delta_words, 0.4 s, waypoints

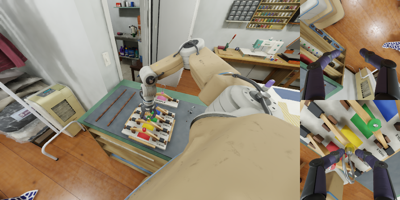R -6 533 394, 0 100 0, 94 0 35, 21, tips 0 -19 146, 0 18 147. L -433 422 -31, 0 100 -1, -91 0 -42, 41, tips 0 29 146, 0 -29 146. Base. Head -48 43. Camera 650, 0 68 73, 100 0 0

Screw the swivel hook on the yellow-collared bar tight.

R left 1 away 1 ccw 2 close 11t500506500i500495500 Li500499500
